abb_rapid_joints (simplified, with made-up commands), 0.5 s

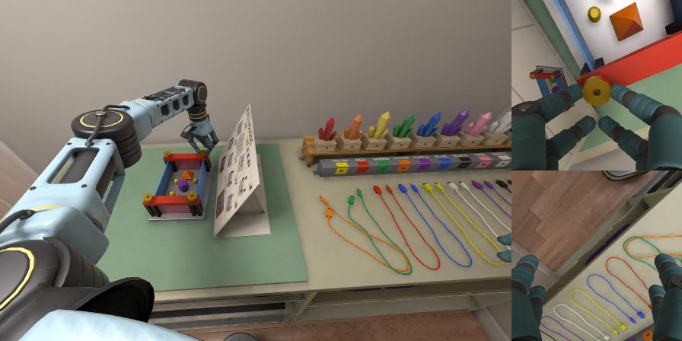R joints -25 118 31 108 115 -85 -46, 431 -339 274, 0 0 -100, 24 97 0, 112, tips 19 -66 131, 19 66 131, -19 66 131, -19 -66 131. L joints 88 48 -98 42 96 -82 -93, 576 477 118, 0 0 -100, -4 100 0, 23, tips 19 19 131, 19 -20 131, -19 -9 128, -19 10 128. Torso joints 701. Base. Head 27 45. Camera 127 37 604, 63 32 -71, 45 -89 0
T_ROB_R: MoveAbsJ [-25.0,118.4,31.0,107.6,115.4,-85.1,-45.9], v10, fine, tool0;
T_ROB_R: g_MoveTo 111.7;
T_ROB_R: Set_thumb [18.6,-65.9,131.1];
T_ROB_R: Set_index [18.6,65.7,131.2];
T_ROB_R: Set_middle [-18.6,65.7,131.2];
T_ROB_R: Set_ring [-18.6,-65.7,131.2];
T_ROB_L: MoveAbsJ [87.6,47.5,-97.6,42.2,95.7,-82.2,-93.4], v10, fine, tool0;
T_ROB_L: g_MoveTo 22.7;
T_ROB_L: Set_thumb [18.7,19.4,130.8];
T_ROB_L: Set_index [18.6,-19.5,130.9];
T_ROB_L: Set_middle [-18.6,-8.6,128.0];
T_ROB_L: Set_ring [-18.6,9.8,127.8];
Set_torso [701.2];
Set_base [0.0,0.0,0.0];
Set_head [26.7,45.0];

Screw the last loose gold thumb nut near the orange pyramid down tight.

T_ROB_R: MoveAbsJ [-25.0,118.4,31.0,107.7,115.3,-85.1,-45.9], v10, fine, tool0;
T_ROB_L: MoveAbsJ [87.7,52.3,-96.7,53.5,93.9,-82.1,-156.8], v100, fine, tool0;
T_ROB_L: g_MoveTo 7.4;
T_ROB_L: Set_thumb [18.8,13.2,128.9];
T_ROB_L: Set_index [18.6,-9.4,127.9];
T_ROB_L: Set_middle [-18.6,-9.3,127.8];
T_ROB_L: Set_ring [-18.6,10.4,128.0];
Set_base [0.1,-0.1,0.0];
